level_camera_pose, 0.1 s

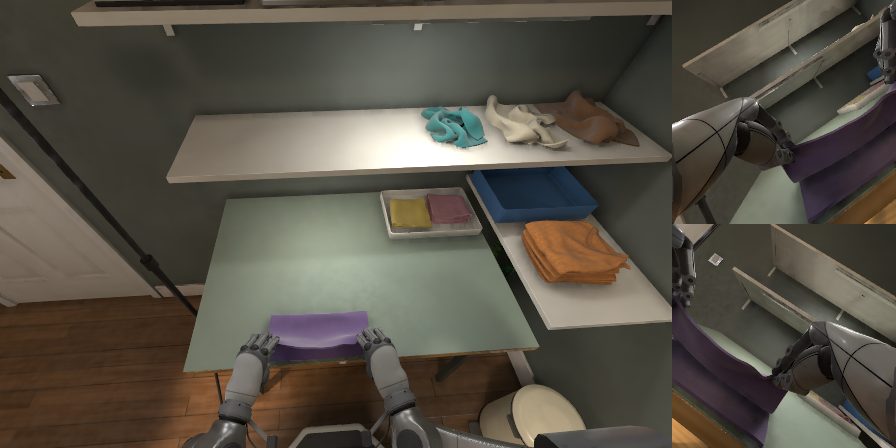R 68 730 249, -23 64 73, -20 -77 61, 0, tips 17 40 135, 26 53 135, 8 54 137, -11 51 132. L -157 730 238, 14 64 75, -11 77 -63, 0, tips 17 -41 136, 25 -57 136, 6 -56 138, -11 -52 132. Base. Camera 1622, 0 76 65, 100 0 0
R517683312477564573480423561000t500500500i500500500m500500500r500500500 L461682310514564575489577437000t500500500i500500500m500500500r500500500 B500500500

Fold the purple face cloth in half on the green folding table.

R517679313476565572480424562000t502516494i497492497m499494497r500501500 L460679310515565575488576437000t502482494i498508497m500508496
